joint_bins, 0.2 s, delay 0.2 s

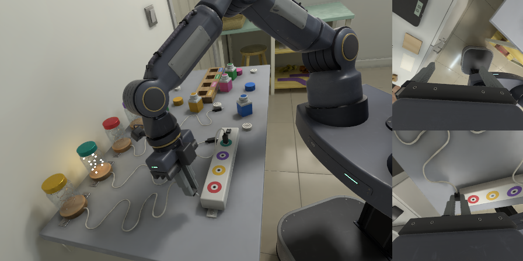R joints -16 55 5 67 -11 69 68, 545 -3 903, -13 19 -97, -67 -74 -5, 12. L joints 7 -6 -1 104 -20 80 -5, 334 339 1073, 0 0 -100, 0 -100 0, 110. Torso joints 484. Base. Camera 542 347 1296, -9 -81 -58, -95 24 -19

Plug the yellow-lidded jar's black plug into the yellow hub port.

107 111 115 157 107 110 147 0 128 128 128 128 128 128 128 255 128 128 128 128
